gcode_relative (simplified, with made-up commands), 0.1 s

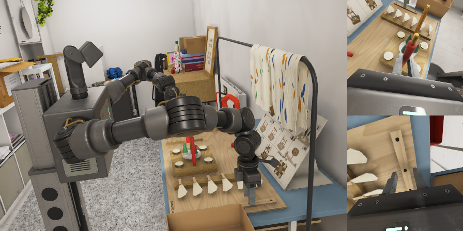R 619 -282 783, 0 0 -100, 0 -100 0, 42. L 464 153 894, 20 -75 -63, -97 -25 -1, 14. Base. Camera 350 -1137 1407, 5 95 -32, 99 -8 -11

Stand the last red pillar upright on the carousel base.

T2 G91 G1 X-0.6 Y-0.4 Z-1.1 A-0.4 B0.3 C-0.2 S8.3
